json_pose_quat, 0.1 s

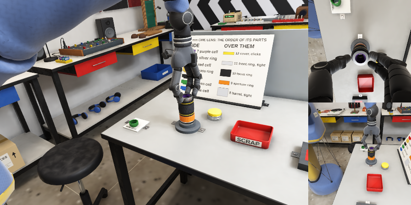R 626 -502 145, 0 0 -100, 93 -36 0, 49, tips 0 -37 176, 15 35 178, -15 35 178. Camera -87 -674 468, 83 35 -43, 33 -93 -12
{"arm": {"position": [0.626, -0.502, 0.145], "rotation": [0.002, -0.824, -0.567, 0.000], "gripper": 0.049, "thumb": [0.000, -0.037, 0.176], "index": [0.015, 0.035, 0.178], "middle": [-0.015, 0.035, 0.178]}}

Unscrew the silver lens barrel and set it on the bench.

{"arm": {"rotation": [0.003, -0.819, -0.574, 0.000], "gripper": 0.040, "thumb": [0.000, -0.030, 0.176], "index": [0.015, 0.028, 0.178], "middle": [-0.015, 0.028, 0.178]}}
